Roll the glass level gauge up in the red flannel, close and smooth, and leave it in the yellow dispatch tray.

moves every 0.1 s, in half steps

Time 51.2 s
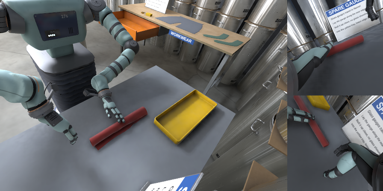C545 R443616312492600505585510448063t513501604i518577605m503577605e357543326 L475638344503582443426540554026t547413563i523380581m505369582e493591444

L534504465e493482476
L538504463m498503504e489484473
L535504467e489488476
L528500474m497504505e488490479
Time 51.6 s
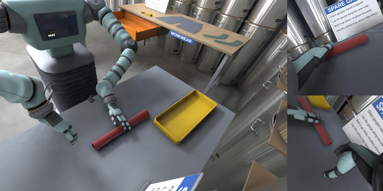C545 R443616312492599505585510448063t513501604i518577605m503577605e357543326 L483639335503582443426540554026t547413563i523380581m505369583e491587439

L515482487m497505506e499486488
L504462499502500503500e511478498
L502442506510502501500m499501502e521458498
L501430512520506501500m501499498e524436496
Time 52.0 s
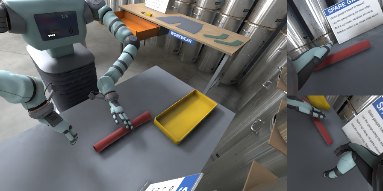C545 R443616312491599505585510448063t513501604i518577605m503577605e357543326 L484630335502585447427537557024t547413563i523380581m502373588e493581437

L502430513526508502500e522430493
L501436512527506501500e515432490
L501452509522506500500m501500500e508446490
L502464506514504500500m500501500
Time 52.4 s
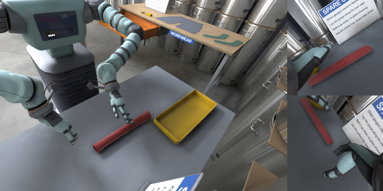C545 R443616312492599505585510448063t513501604i518577605m503577605e357543326 L485619337499593463429526566023t547413563i523380581m504374590e497567436

L501480504507502500500m500497496
L501492504503500501500
hold
L499496503500500500500
L499498503
